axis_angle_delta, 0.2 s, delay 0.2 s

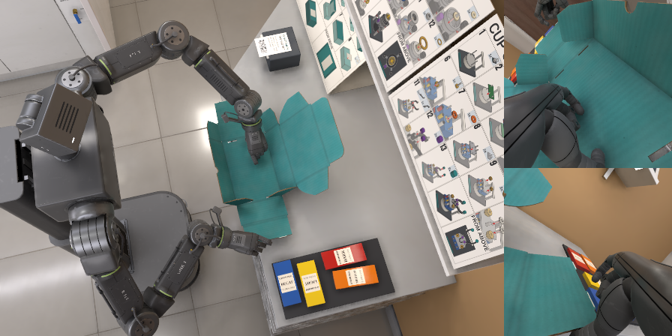R 477 -257 43, 50 -12 -86, 77 -40 51, 32, tips 13 9 91, 13 70 92, 5 37 62, -8 33 56, -18 33 50. L 523 54 0, 1 6 -100, -4 100 6, 32, tips 13 -7 92, 13 -68 90, 5 -37 63, -8 -34 56, -18 -33 50. Base. Camera 395 -561 1534, 7 34 -94, 97 -23 -1

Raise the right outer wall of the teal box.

right position: 0.6 3.6 4.8; rotation: 0.77 0.14 0.62 19.6; gripper: 3.2; thumb: 0.1 0.0 0.0; index: 0.0 -0.1 0.0; middle: 0.0 0.0 0.0; ring: 0.0 0.0 0.0; little: 0.0 0.0 0.0
left position: -0.1 0.1 -1.4; rotation: 0.83 0.52 0.20 0.9; gripper: 4.5; thumb: 0.2 0.5 0.0; index: -0.3 -1.6 0.4; middle: 0.0 0.0 0.0; ring: 0.0 0.0 0.0; little: 0.0 0.0 0.0
base: 0.0 0.0 0.0
